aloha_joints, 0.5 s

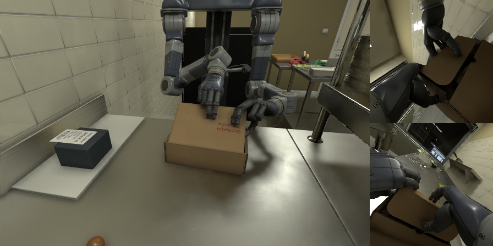R joints -10 28 -42 98 -30 -87 53, 517 12 134, 36 -5 -93, 93 -12 36, 61, tips 14 8 124, 24 83 125, 7 83 125, -10 40 65, -22 39 59. L joints 15 9 -4 86 88 -55 -100, 560 104 114, 69 -45 -57, -27 57 -78, 49, tips 13 -19 124, 24 -83 125, 7 -84 125, -10 -41 65, -21 -39 58. Torso joints 691. Base. Camera 1100 17 404, -87 -15 -46, -17 99 0
[0.258, 0.154, -0.074, 1.504, 1.542, -0.965, -1.747, 0.51, 0.013, -0.019, 0.124, 0.024, -0.083, 0.125, 0.007, -0.084, 0.125, -0.010, -0.041, 0.065, -0.021, -0.039, 0.058, -0.173, 0.490, -0.731, 1.711, -0.525, -1.514, 0.931, 0.63, 0.014, 0.008, 0.124, 0.024, 0.083, 0.125, 0.007, 0.083, 0.125, -0.010, 0.040, 0.065, -0.022, 0.039, 0.059, 0.691, 0.000, 0.000, 0.000]

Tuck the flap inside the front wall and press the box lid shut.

[0.256, 0.156, -0.075, 1.486, 1.549, -0.964, -1.758, 0.63, 0.015, -0.008, 0.124, 0.024, -0.082, 0.125, 0.007, -0.083, 0.125, -0.010, -0.041, 0.065, -0.021, -0.039, 0.058, -0.173, 0.522, -0.700, 1.675, -0.458, -1.519, 0.914, 0.49, 0.016, 0.014, 0.124, 0.024, 0.081, 0.125, 0.007, 0.082, 0.125, -0.010, 0.041, 0.066, -0.022, 0.039, 0.059, 0.690, 0.000, 0.000, 0.000]
